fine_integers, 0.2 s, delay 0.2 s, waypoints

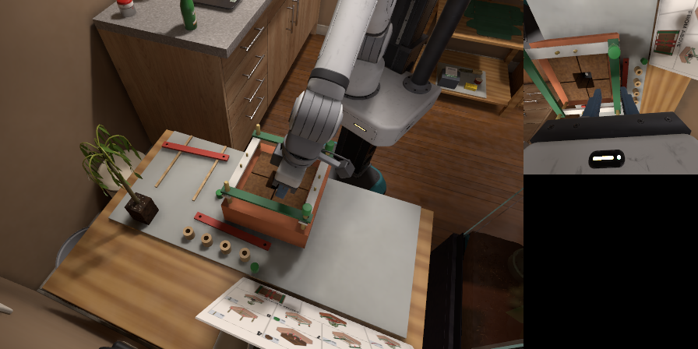R 575 156 239, 7 -17 -98, 91 41 0, 34. Camera 857 388 797, -39 -42 -82, -72 70 -1
57547,15634,23906,16215,25058,-1537,3408

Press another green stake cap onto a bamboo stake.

59968,6214,23792,17071,26416,-140,3408
